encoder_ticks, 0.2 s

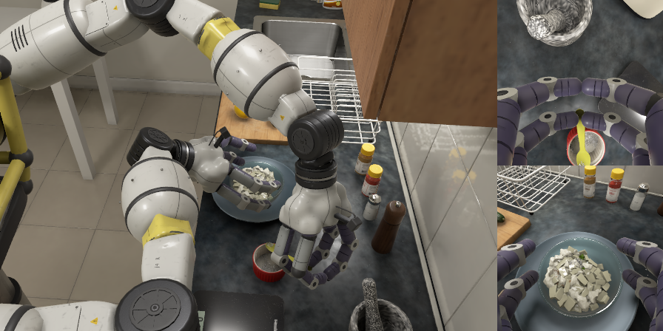R joints 92 0 -97 104 -147 80 2, 713 241 88, 77 30 -56, 36 -93 0, 133, tips 29 -86 236, 29 73 235, -29 88 234, -29 -88 235. L joints 117 3 -126 67 -38 55 -101, 829 -98 111, 7 -36 -93, -82 -55 15, 0, tips 29 13 210, 29 -9 210, -29 -14 211, -29 15 211. Torso joints 617. Camera 635 -623 987, 4 71 -71, 100 -4 2
3090,2051,945,3235,379,2961,2071,133,29,-86,236,29,73,235,-29,88,234,-29,-88,235,3376,2083,619,2810,1619,2676,895,0,29,13,210,29,-9,210,-29,-14,211,-29,15,211,617

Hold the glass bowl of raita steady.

3090,2051,945,3236,378,2961,2071,135,29,-87,236,29,74,235,-29,76,235,-29,-77,236,3376,2077,609,2775,1608,2710,890,0,29,11,209,29,-8,209,-29,-11,210,-29,12,210,617
